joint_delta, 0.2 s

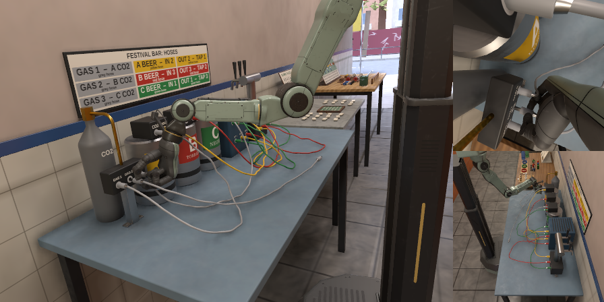R joints -24 21 76 9 -68 144, 690 325 948, 56 73 -39, -9 -42 -90, 1, tips 23 42 128, 24 69 131, 8 54 75, -14 51 67. Torso joints 789. Base. Camera 130 1064 1309, 32 -90 -31, -95 -31 -9

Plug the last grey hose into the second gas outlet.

R501509488498502507499t503522487i505478486m500500500r500500500 B500500500
